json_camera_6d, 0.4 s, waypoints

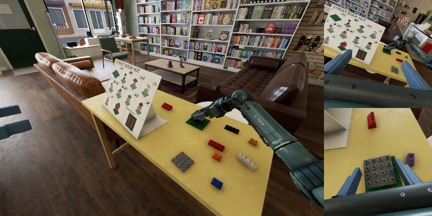R 195 27 672, -55 30 78, 66 -42 63, 77. L -298 19 269, 62 -27 74, 79 23 -58, 110. Base. Camera 452, 0 -84 -55
{"right": {"position": [0.195, 0.027, 0.672], "rotation": [-0.514, -0.857, -0.032, 0.655, -0.417, 0.630], "gripper": 0.077}, "left": {"position": [-0.298, 0.019, 0.269], "rotation": [0.010, -0.936, -0.353, 0.786, 0.226, -0.575], "gripper": 0.110}, "base": [0.000, 0.000, 0.000]}

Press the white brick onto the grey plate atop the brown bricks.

{"right": {"position": [0.211, 0.011, 0.625], "rotation": [-0.495, -0.868, -0.045, 0.668, -0.413, 0.619], "gripper": 0.077}, "left": {"position": [-0.298, 0.019, 0.269], "rotation": [0.010, -0.936, -0.353, 0.786, 0.226, -0.576], "gripper": 0.110}, "base": [0.000, 0.000, 0.000]}
